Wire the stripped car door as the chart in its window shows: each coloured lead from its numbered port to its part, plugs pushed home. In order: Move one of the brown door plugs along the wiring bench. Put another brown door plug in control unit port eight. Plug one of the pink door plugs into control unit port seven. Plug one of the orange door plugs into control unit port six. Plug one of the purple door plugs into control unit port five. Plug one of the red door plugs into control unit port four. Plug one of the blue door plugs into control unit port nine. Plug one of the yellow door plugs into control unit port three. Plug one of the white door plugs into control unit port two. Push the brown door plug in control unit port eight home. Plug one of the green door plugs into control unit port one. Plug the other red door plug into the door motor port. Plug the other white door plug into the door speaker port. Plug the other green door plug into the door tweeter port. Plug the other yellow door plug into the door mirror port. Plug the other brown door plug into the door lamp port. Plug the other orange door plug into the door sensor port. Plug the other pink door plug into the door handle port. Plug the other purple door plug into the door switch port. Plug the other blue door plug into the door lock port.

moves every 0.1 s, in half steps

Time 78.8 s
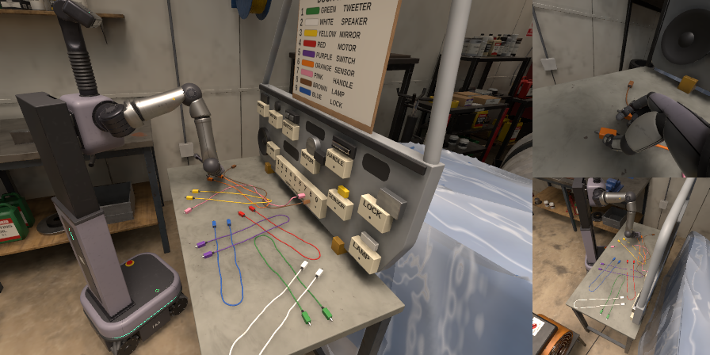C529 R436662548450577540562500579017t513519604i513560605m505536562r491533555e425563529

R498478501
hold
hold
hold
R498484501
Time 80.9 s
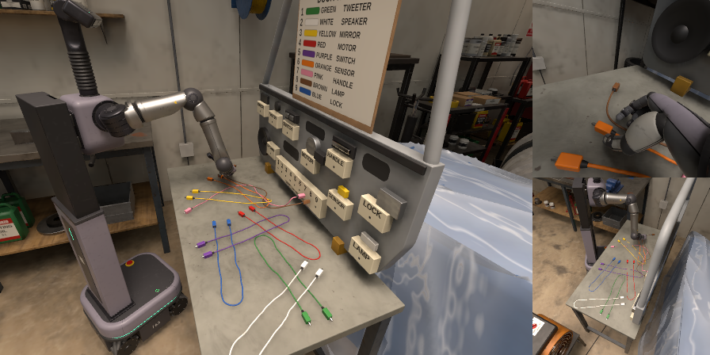C529 R449666556451577540564501577017t513519604i513560605m505536562r491533555e425568530

R483524513
R488516509
hold
hold
hold
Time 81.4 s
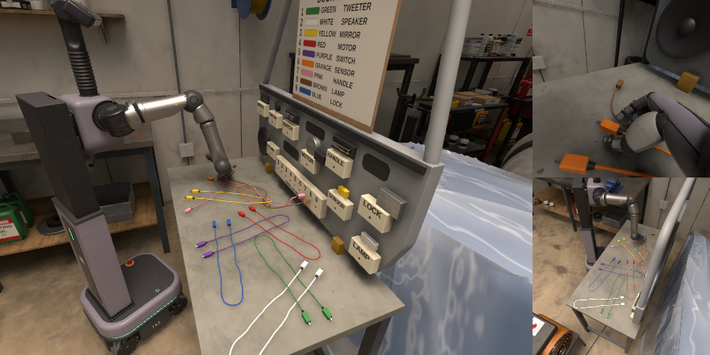C529 R447669557451577541565501576016t513519604i513560605m505536562r491533555e425570531

Rt500505500i500496500
hold
Ri500496500
Rt500504500i500495500
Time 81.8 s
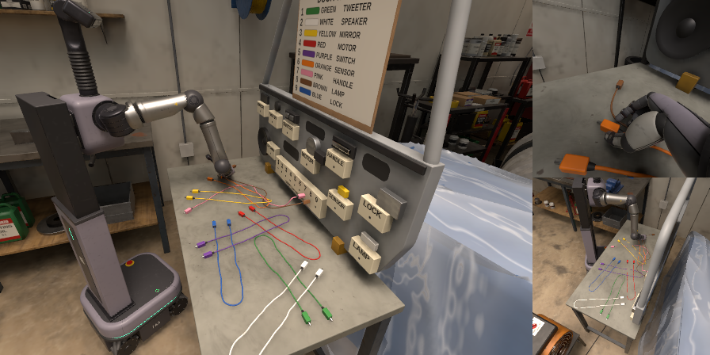C529 R447669558451577541565501576010t513524604i513557605m505536562r491533555e425570531

hold
Rt500503500i500495500
Rt500504500i500494500
Rt500504500i500494500
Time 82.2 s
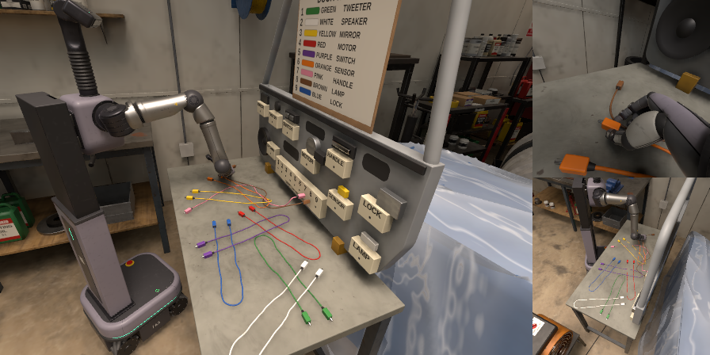C529 R447669558451577541565501576005t513528604i513553606m505536562r491533555e425570531

Rt500504500i500493499
Rt500503499
Rt501511496i502486495m500500498r500501499
Rt501518493i503480492m500500497r500500497
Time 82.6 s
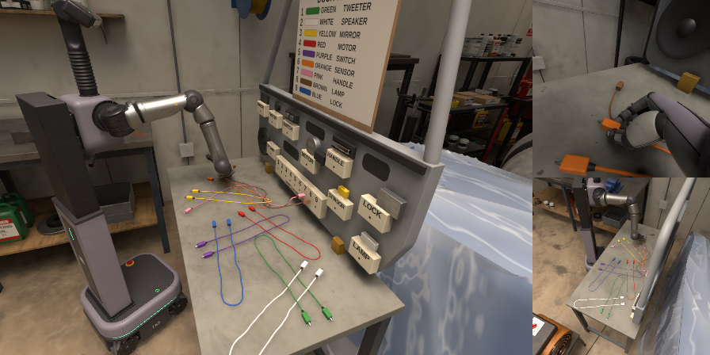C529 R447669558451577541565501576002t513529604i513550606m505536561r491534554e425570531

R496498499t502520493i504478491
R498488499m500500497r500500498
R498474499r500500498
R498454499t502520492m500500497r500500498
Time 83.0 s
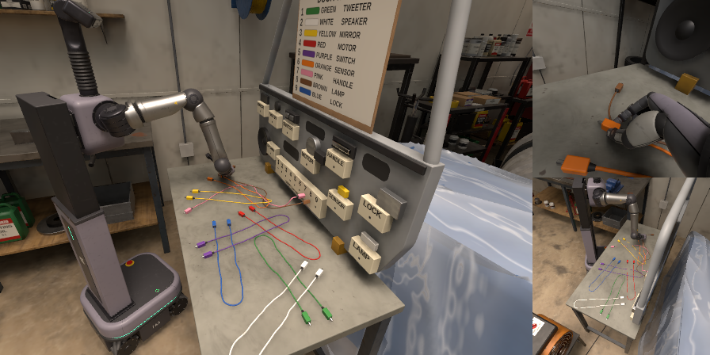C529 R447667557451577540565502576002t513529605i513549606m505537558r491534551e425569531

R496448501r500500498
R496452501
R498468501m500500498r500501498
hold
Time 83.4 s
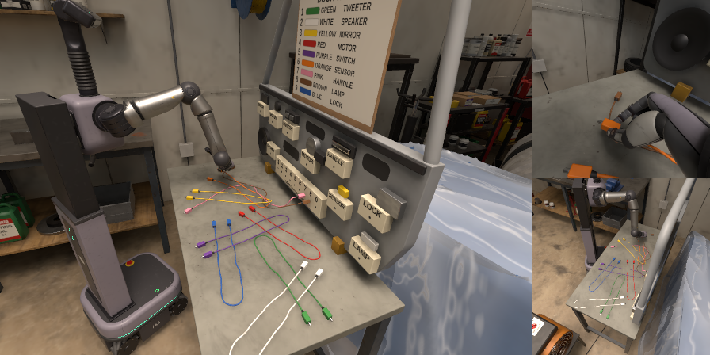C529 R447660558451577540565502576002t513529604i513550606m505537556r491534549e423562532

hold
Rm500500498r500501498
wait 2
R499480498m500501499r500501500
R501464496500502500500
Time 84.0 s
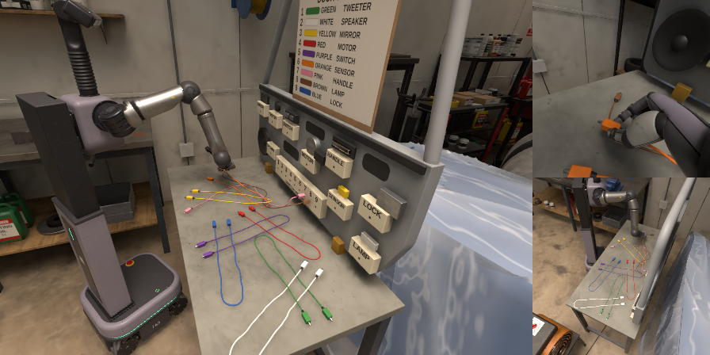C529 R447659558451577540565502576002t513529604i513550606m505537553r491536547e423561532

R510444485500510500500
R520438472498520501500
R534450458499532502500
R542468448497538503500
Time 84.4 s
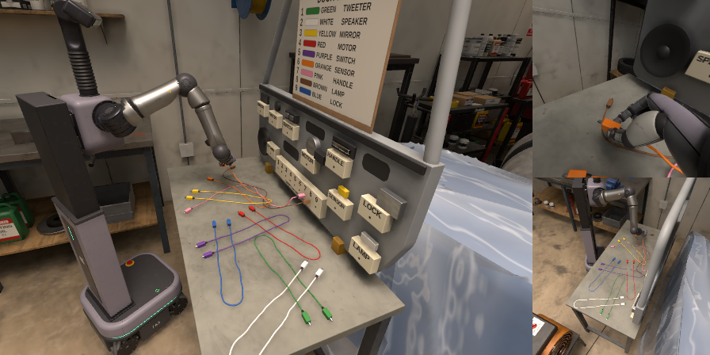C529 R450650554454577544572502570002t513529604i513550606m505538553r491536547e421553529

R547484442497544505500
R551490441497544503500
R551492441497546505500
R549492442497546505500
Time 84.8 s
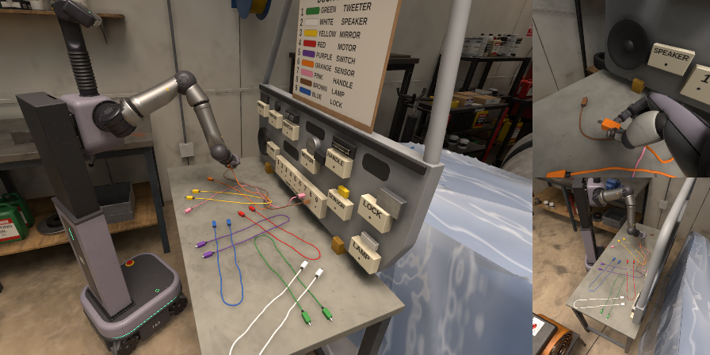C529 R459648544465577553587506549002t513529604i513550606m505538553r491536547e422551525

R548492440497546505500
R548494440497544505500
R550492439497544505500
R549492442499546504500e505498486
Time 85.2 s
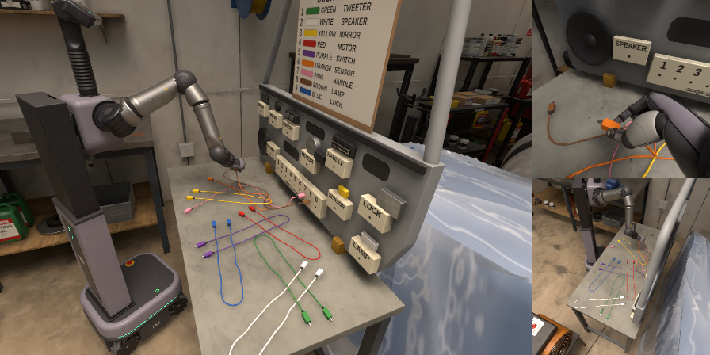C529 R468647534477577560596509525002t513529604i513550606m505538553r491536547e423550521

R549492442499546504500
R549492442499546504500
R552492439499546504500
R554492438499550504500
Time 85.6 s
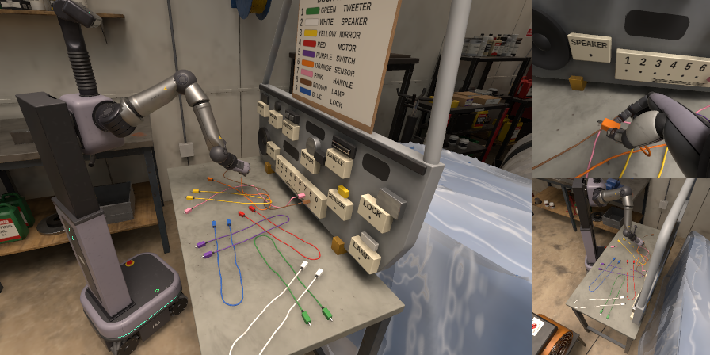C529 R477646525491576564599512499002t513529604i513550606m505538553r491536547e424549518

R555492436499550504500
R553492436502550506500
R552492439502550506500
R550490439501548504500
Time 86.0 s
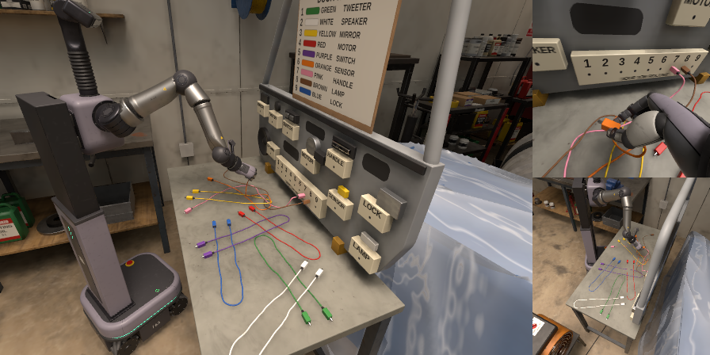C529 R487645514507576564594516471002t513529604i513550606m505538553r491536547e425549515

R549490442501546504500
R549492444501546504500
R549492444503546503500e509510487
R549492444503546503500
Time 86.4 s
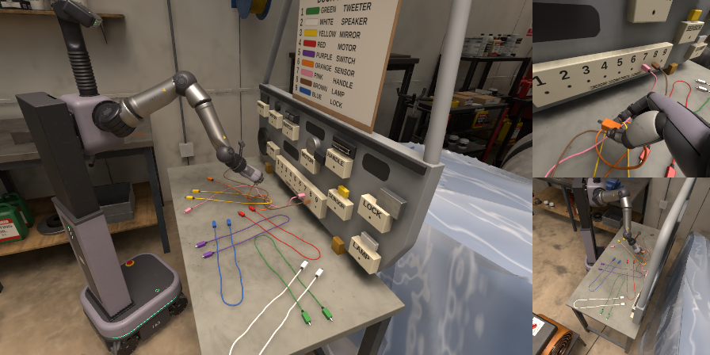C529 R496644504522576561583519447002t513529604i513550606m505538553r491536547e426550512

R549492444503546503500
R550492445503546503500
R550492445503546503500
R550492445503546503500
